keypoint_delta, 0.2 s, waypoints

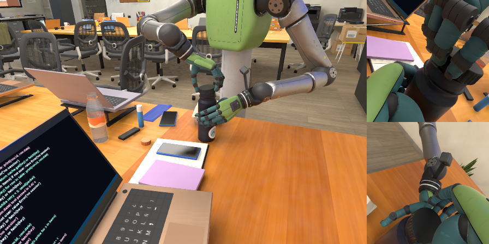R 79 276 827, 11 99 0, 99 -11 1, 55, tips 14 12 124, 21 81 126, 4 82 125, -12 76 121, -27 78 109. L 72 373 830, -79 43 43, 48 0 88, 78, tips 15 0 124, 21 -93 125, 4 -94 125, -12 -94 122, -28 -94 107. Camera 489, -1 45 89, 100 2 0

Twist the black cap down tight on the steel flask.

R507501499505496500477504500t501516498i499491499m500495499r500500500l500500500 L500500500497500496502500504t500500501i500500500m500500500r500500500l500498499
